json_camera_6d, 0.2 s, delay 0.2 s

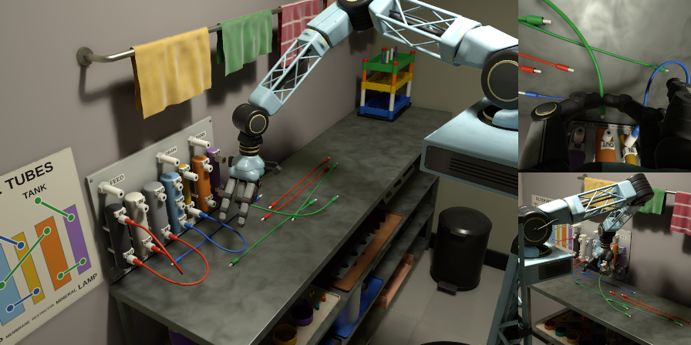R -37 103 1458, -4 92 40, -39 35 -85, 0, tips 0 -16 158, 30 109 169, 0 6 161, -30 109 169. Base. Camera 867, -4 -88 -46
{"arm": {"position": [-0.037, 0.103, 1.458], "rotation": [0.919, 0.193, -0.343, -0.391, 0.352, -0.850], "gripper": 0.000, "thumb": [0.000, -0.016, 0.158], "index": [0.030, 0.109, 0.169], "middle": [0.000, 0.006, 0.161], "ring": [-0.030, 0.109, 0.169]}, "base": [0.000, 0.000, 0.000]}

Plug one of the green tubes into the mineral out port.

{"arm": {"position": [-0.091, 0.124, 1.461], "rotation": [0.824, 0.288, -0.488, -0.561, 0.294, -0.773], "gripper": 0.000, "thumb": [0.000, -0.012, 0.156], "index": [0.030, 0.111, 0.168], "middle": [0.000, -0.001, 0.157], "ring": [-0.030, 0.110, 0.168]}, "base": [0.000, 0.000, 0.000]}
